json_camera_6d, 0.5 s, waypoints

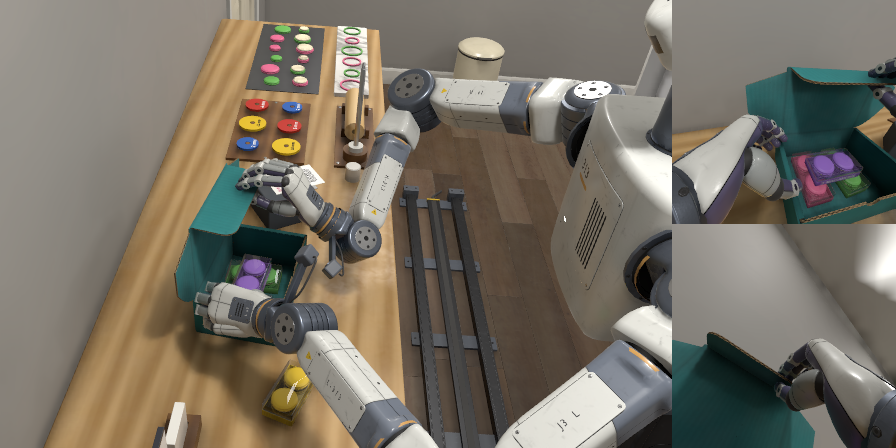R -157 -61 1142, -98 -10 14, 0 -79 -61, 0, tips 15 40 123, 21 54 125, 4 54 124, -12 55 121, -27 62 109. L -165 125 1102, -12 11 99, 96 25 9, 60, tips 15 -9 124, 21 -84 125, 4 -84 126, -12 -84 121, -28 -86 110. Camera 893, 7 -78 -62
{"right": {"position": [-0.157, -0.061, 1.142], "rotation": [-0.177, 0.604, -0.778, -0.005, -0.790, -0.613], "gripper": 0.000, "thumb": [0.015, 0.040, 0.123], "index": [0.021, 0.054, 0.125], "middle": [0.004, 0.054, 0.124], "ring": [-0.012, 0.055, 0.121], "little": [-0.027, 0.062, 0.109]}, "left": {"position": [-0.165, 0.125, 1.102], "rotation": [0.233, -0.963, 0.138, 0.965, 0.246, 0.091], "gripper": 0.060, "thumb": [0.015, -0.009, 0.124], "index": [0.021, -0.084, 0.125], "middle": [0.004, -0.084, 0.126], "ring": [-0.012, -0.084, 0.121], "little": [-0.028, -0.086, 0.110]}}

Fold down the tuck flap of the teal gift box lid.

{"right": {"position": [-0.131, -0.092, 1.110], "rotation": [-0.177, 0.597, -0.782, -0.156, -0.802, -0.577], "gripper": 0.039, "thumb": [0.015, 0.017, 0.124], "index": [0.021, 0.081, 0.124], "middle": [0.004, 0.081, 0.125], "ring": [-0.012, 0.080, 0.121], "little": [-0.028, 0.081, 0.109]}, "left": {"position": [-0.166, 0.098, 1.053], "rotation": [0.065, -0.991, 0.115, 0.968, 0.091, 0.234], "gripper": 0.046, "thumb": [0.016, -0.016, 0.124], "index": [0.021, -0.078, 0.125], "middle": [0.004, -0.078, 0.126], "ring": [-0.012, -0.080, 0.121], "little": [-0.028, -0.080, 0.109]}}
